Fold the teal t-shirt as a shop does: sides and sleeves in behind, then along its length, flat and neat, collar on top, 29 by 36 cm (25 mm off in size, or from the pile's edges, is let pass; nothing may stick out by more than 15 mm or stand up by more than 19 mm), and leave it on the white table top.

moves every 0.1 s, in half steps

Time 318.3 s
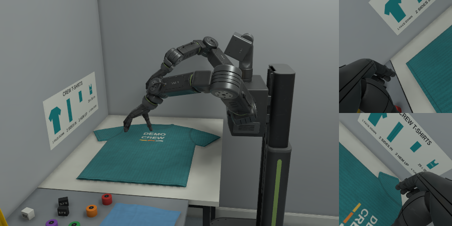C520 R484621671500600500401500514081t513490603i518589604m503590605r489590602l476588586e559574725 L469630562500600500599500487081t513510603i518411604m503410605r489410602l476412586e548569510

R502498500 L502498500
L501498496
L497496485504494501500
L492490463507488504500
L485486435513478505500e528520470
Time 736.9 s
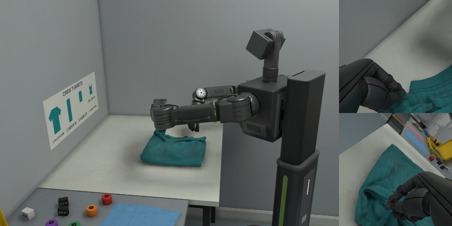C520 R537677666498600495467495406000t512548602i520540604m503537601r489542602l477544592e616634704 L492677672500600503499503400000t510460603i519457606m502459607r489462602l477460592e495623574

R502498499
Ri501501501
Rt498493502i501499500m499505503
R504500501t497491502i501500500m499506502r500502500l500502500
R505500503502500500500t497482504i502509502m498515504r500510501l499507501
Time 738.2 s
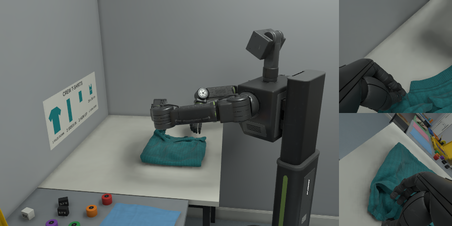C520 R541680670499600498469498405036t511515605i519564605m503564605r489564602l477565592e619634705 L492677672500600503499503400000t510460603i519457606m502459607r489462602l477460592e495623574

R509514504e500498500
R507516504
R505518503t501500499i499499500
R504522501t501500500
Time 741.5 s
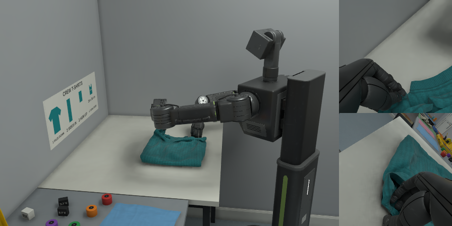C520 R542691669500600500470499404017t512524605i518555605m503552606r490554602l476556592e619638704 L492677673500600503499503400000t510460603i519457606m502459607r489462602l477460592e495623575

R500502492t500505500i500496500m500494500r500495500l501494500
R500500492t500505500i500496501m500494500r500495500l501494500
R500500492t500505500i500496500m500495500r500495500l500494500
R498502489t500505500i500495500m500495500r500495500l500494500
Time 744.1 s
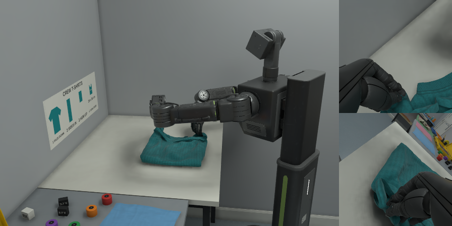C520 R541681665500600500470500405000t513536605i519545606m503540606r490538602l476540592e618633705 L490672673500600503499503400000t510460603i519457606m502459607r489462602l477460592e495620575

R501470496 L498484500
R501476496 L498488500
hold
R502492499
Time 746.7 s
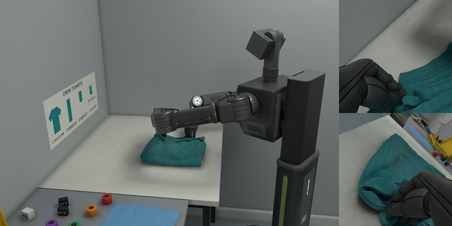C520 R532689663498600495467495406000t513536605i519545606m503540606r490538602l476540592e611639700 L492689672500600505499505400000t510460603i519457606m502459607r489462602l477460592e496628574

R502510500 L502510499
hold
hold
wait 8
R501502502 L503502503
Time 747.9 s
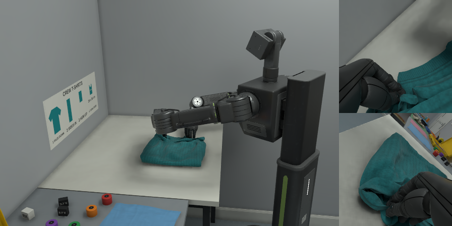C520 R532690663498600495467495406000t513536605i519545606m503540606r490538602l476540592e611640700 L492690672500600505499505400000t510460603i519457606m502459607r489462602l477460592e496629575

R504504509 L504502509500498500500
R504504517e500494502 L505500515
R507504524 L507500524502496500500
R509504533500502500500 L507500532
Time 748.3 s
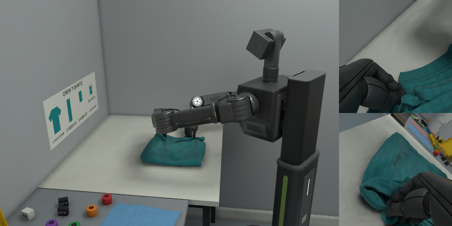C520 R533690665498600495467495406000t513536605i519545606m503540606r490538602l476540592e611639700 L492690674500600505500505400000t510460603i519457606m502459607r489462602l477460592e497629577

R509504539 L510502537502496500500
R510504544498504501500 L509502541502496500500
R510504546 L510502544502496500500
R510504546498504500500 L510500544502496500500
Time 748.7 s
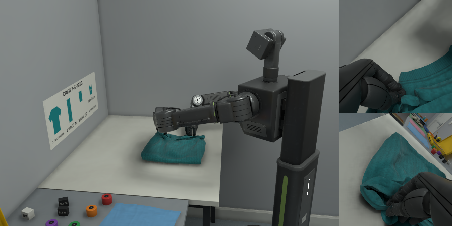C520 R533690671497600494466494406000t513536605i519545606m503540606r490538602l476540592e613639701 L493690680500600506502506400000t510460603i519457606m502459607r489462602l477460592e498629582

R510504546 L510500544502496500500
R510504546500504500500 L510500544504496501500
R510504546500504500500 L510502544504494501500
R511504548500504500500 L508502543
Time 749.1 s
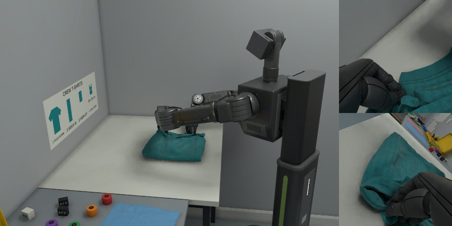C520 R534690678497600494464493407000t513536605i519545606m503540606r490538602l476540592e614639702 L494690687499600507504507400000t510460603i519457606m502459607r489462602l477460592e501630589

R511504548498504500500 L510500546502494499500
R509504547 L510500546
R510504546498504500500e501488504 L508502545504496501500
R509504541e497484505 L509502541504496501500
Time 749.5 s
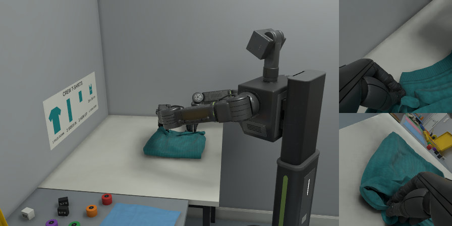C520 R535690686497600493462492408000t513536605i519545606m503540606r490538602l476540592e615638702 L495690694500600508506508401000t510460603i519457606m502459607r489462602l477460592e504631595

R507504539e499482504 L508502535
R507504532500502500500e498490501 L508500529502496500500
R505504524e498494500 L506500520
R505504515500502500500 L503500513
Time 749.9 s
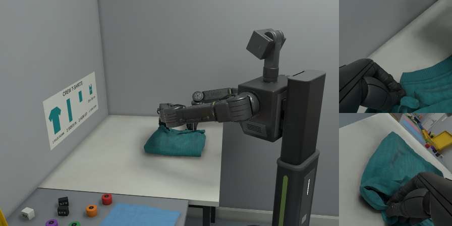C520 R536690691497600492461492408000t513536605i519545606m503540606r490538602l476540592e615636703 L496690699499600509508510401000t510460603i519457606m502459607r489462602l477460592e507632600

hold
hold
hold
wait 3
R502494500 L500492498
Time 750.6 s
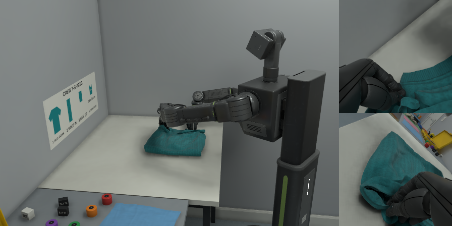C520 R536690692497600492461492408000t513536605i519545606m503540606r490538602l476540592e615635703 L496690700499600510509510401000t510460603i519457606m502459607r489462602l477460592e507632601

R502484500 L500482498
R502468500e502478507 L499468496
R503452497e505464512 L499454494
R506438491e509458514 L497440489
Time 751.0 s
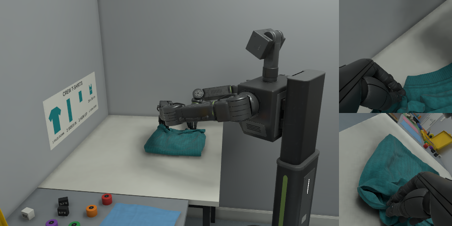C520 R536686692497600493461492408000t513536605i519545606m503540606r490538602l476540592e616633705 L496686700499600510509510401000t510460603i519457606m502459607r489462602l477460592e506630600

R508428485500498500500 L491430486500498500500e483462486
R509424480 L484426480500496500500e480458481
R511424472500496500500e511450515 L479424476500494500500e480458479
R513426464e513450513 L474424471e479462474
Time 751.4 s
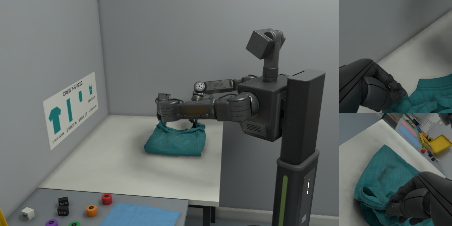C520 R538674689497600493462492408000t513536605i519545606m503540606r490538602l476540592e618626707 L493673697499600510511510401000t510460603i519457606m502459607r489462602l477460592e503623596

R516426461500496500500e514454512 L471426466500494500500e479464468
R515430456e510462509 L470428462500494500500
R513432454500496500500 L471432460500492500500
R512432451502496499500 L471432458500492500500
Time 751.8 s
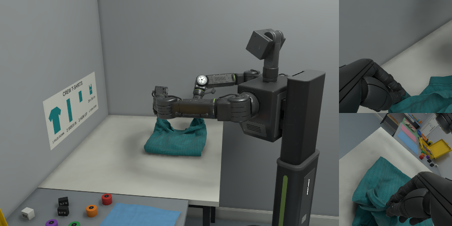C520 R540662682497600493464493407000t513536605i519545606m503540606r490538602l476540592e621618709 L488662691498600510514510402000t510460603i519457606m502459607r489462602l477460592e499617590

R511432447502496499500 L471434456500492500500
R511432445502496499500 L470432454500492500500
R510434441504496499500 L470434452500492500500
R511436439505496497500 L469434447500492500500
